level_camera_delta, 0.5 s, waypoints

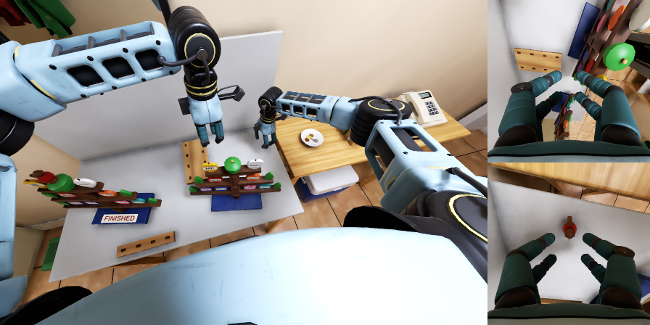R 92 595 458, 0 100 0, 43 0 -90, 39, tips 19 -27 131, 19 28 131, -19 28 131, -19 -28 131. L -93 343 277, -8 100 -3, 38 0 -92, 19, tips 19 17 131, 19 -17 131, -19 -18 131, -19 17 131. Base. Head -14 60. Camera 660, 0 87 50, 100 0 0

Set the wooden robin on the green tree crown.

R500500500500500500501t500500500i500500500m500500500r500500500 L403516544505475492499t500500500i500500500m500500500r500500500 B500500500
